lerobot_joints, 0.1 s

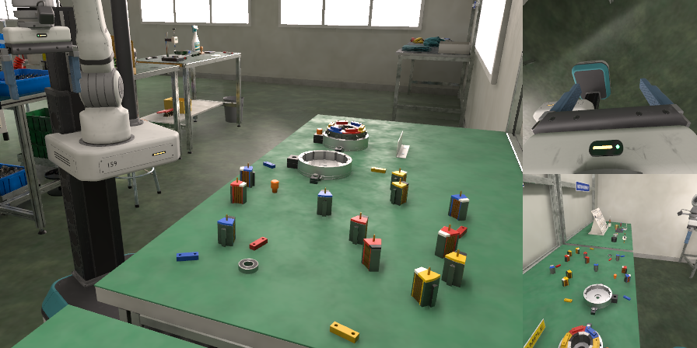R joints 37 6 106 0 68 -37, 410 -264 233, 0 0 -100, 0 -100 0, 110. Torso joints 444. Base. Camera 1367 -558 389, -69 64 -35, 68 73 1
{"j1.pos": 36.9, "j2.pos": 6.3, "j3.pos": 105.5, "j4.pos": 0.0, "j5.pos": 68.2, "j6.pos": -36.9, "grip.pos": 100, "t1.pos": 444.0, "forward.pos": 0.0, "left.pos": 0.0, "turn_left.pos": 0.0}

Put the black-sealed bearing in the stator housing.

{"j1.pos": 36.8, "j2.pos": 6.4, "j3.pos": 105.5, "j4.pos": 0.0, "j5.pos": 68.2, "j6.pos": -36.8, "grip.pos": 100, "t1.pos": 444.0, "forward.pos": 15.1, "left.pos": 0.0, "turn_left.pos": 0.0}
